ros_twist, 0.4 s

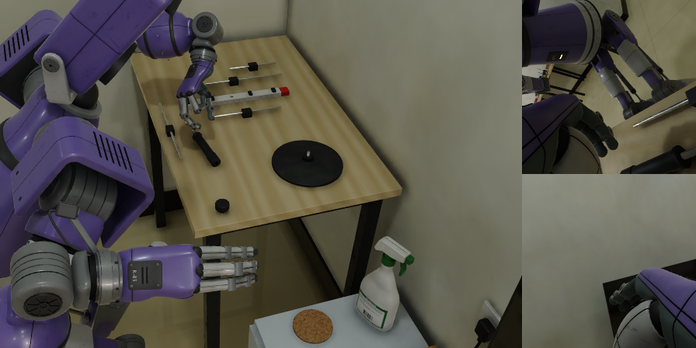R 244 -421 366, 72 42 -55, 67 -63 40, 96, tips 15 -12 123, 21 106 124, 4 106 125, -13 107 122. L 422 256 91, 24 -46 -86, 88 47 0, 35, tips 14 -22 124, 24 -71 125, 7 -72 125, -10 -40 66. Base. Camera 79 -971 997, 29 71 -65, 94 -34 5

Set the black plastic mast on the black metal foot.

right_twist: {linear: {x: 0.000, y: 0.000, z: 0.000}, angular: {x: 0.00, y: 0.00, z: 0.00}}
right_gripper: {position: 0.096}
right_thumb: {thumb_x: 0.000, thumb_y: 0.000, thumb_z: 0.000}
right_index: {index_x: 0.000, index_y: 0.000, index_z: 0.000}
right_middle: {middle_x: 0.000, middle_y: 0.000, middle_z: 0.000}
right_ring: {ring_x: 0.000, ring_y: 0.000, ring_z: 0.000}
left_twist: {linear: {x: -0.001, y: 0.002, z: -0.036}, angular: {x: -0.14, y: -0.05, z: -0.69}}
left_gripper: {position: 0.035}
left_thumb: {thumb_x: 0.000, thumb_y: 0.000, thumb_z: 0.000}
left_index: {index_x: 0.000, index_y: 0.000, index_z: 0.000}
left_middle: {middle_x: 0.000, middle_y: 0.000, middle_z: 0.000}
left_ring: {ring_x: 0.000, ring_y: 0.000, ring_z: 0.000}
cmd_vel: {linear: {x: 0.000, y: 0.000}, angular: {z: 0.000}}
